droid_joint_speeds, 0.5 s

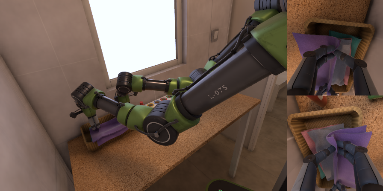R joints -31 37 67 -36 -79 -124, 666 52 80, 5 -3 -100, -90 44 -5, 0, tips 0 -7 142, 12 9 145, -12 10 145. L joints 2 37 68 20 -66 150, 753 206 85, 5 -2 -100, 90 -44 5, 0, tips 0 6 142, 12 -8 145, -12 -8 145. Torso joints 595. Base. Camera 189 519 517, 52 -72 -45, -84 -53 -13

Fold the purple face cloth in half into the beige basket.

[0.03, 0.01, -0.13, -0.13, 0.18, 0.09, 1.00, 0.000, 0.000, 0.000, 0.000, 0.000, 0.000, 0.000, 0.000, 0.000, -0.01, 0.04, -0.20, 0.10, 0.26, -0.09, 1.00, 0.000, 0.000, 0.000, 0.000, 0.000, 0.000, 0.000, 0.000, 0.000, 0.000, 0.000, 0.000, 0.000]
